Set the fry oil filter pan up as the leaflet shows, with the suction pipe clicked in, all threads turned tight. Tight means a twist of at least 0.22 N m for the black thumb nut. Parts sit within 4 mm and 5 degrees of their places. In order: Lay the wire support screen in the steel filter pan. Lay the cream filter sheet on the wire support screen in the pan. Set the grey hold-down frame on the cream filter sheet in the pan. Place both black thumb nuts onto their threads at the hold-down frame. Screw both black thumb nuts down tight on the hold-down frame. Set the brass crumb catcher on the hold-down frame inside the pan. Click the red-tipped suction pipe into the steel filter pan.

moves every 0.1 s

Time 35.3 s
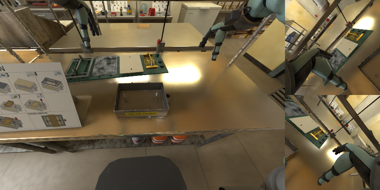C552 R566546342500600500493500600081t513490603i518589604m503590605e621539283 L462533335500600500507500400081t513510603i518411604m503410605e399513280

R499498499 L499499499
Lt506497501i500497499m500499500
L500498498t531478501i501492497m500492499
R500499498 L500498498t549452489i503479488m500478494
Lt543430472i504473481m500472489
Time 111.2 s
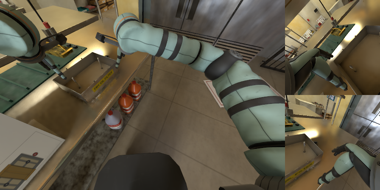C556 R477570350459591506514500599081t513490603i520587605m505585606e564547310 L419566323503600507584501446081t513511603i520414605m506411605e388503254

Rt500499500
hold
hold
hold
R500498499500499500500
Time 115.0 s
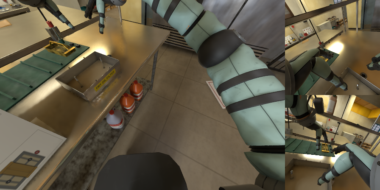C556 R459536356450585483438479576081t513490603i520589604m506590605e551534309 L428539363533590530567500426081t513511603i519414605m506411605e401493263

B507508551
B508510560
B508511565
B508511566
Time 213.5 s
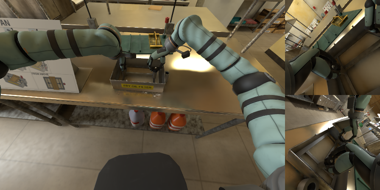C556 R521583349502600500401502516023t512522604i520558605m505557605e595559301 L478583353500600500494500400023t513479604i520444605m505444605e411534293

R501498499501552501500 L500498499500551500500i499508498m500508498
R500498498501552500500i499493498e508489497 L500498499500551500500m500508498
R500498498501552501500t503514496 L499498499500552499500
R500498499501551501500 L499498499500552499500
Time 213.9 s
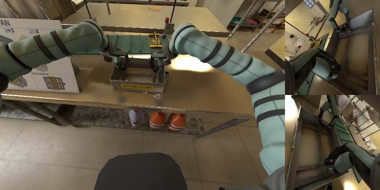C556 R521583349501600500443501582022t511522604i520557605m506556605e600554299 L478583353499600500424499435022t513479604i520444605m506444605e404544290

R500498499500551500500 L500498499500551499500
R499498499500552500500 L500498499500551499500
R499498499501552500500 L500498499500552500500
R499498499501548499500t503511497i499495499m499495498 L500498499500549500500t500490498i499506499m499506498
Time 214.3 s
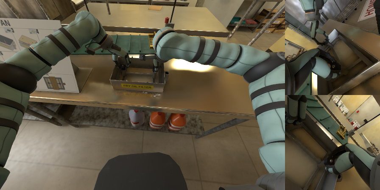C556 R521583349499600499509501600022t512522604i520557605m506556605e589543305 L478583353500600500400500498022t514479604i520444605m506444605e416550297

R500497500501531499500t501504500i500498500m500498500 L500498499501532500500t500497499i500502499m500502499
R500497500500513499500t501500500i500501500m500501500 L500498499501513501500t500501500i500499500m500499500
R500498499500501499500t501499500i500502500m501502500 L500498498500501502500t499501500
R499499499500492499500t501499500i500503500m500503500 L500499498500492501500t499502500i500499500m500498500
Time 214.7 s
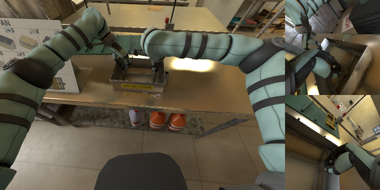C556 R521583349500600500545500590025t511519605i520558605m506557605e582538307 L478583353501600500406500535025t514481604i520443605m506443606e425549299

R499499499499475500500t501499500i500503500m500503500 L500499499500475501500t499502500i500498500m500497500
R500499499499458500500t501496500i500505500m500506500 L500498499500458500500t499505500i500494500m500493500
R501498498500451500500t501496500i500503500 L500498498500451500500
R501498498501449501500i500502500 L500498498500450499500t499502500m500496500e468487485
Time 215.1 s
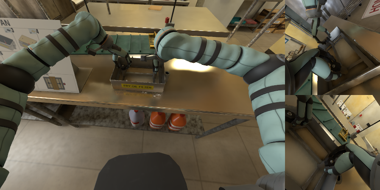C556 R521583349501600499492501600034t512516605i520562605m506562605e594547303 L478583353499600500402499481034t513485604i520438606m506437606e411549294

R501499499500449501500i500501500 L500498498500450499500
R501499500500449500500 L500498498500449499500
R501498500500449501500 L500498499501450499500
R500498499500449501500 L501498499501450499500
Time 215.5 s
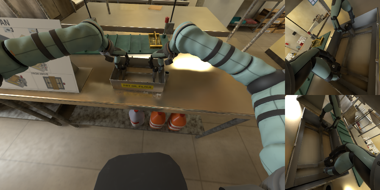C556 R521583349501600500424501565036t512515605i520563605m506564605e600555299 L478583353500600500443500418036t513485604i520436606m506436606e404539290

R500499499500450501500 L501499498500450500500
R500499500499450501500 L500498499500450500500
R500498500500450500500 L500498499500449500500
R499498499500453500500t500504500i500498500m499497500 L500498499500452501500t500497501i500504500m500503500
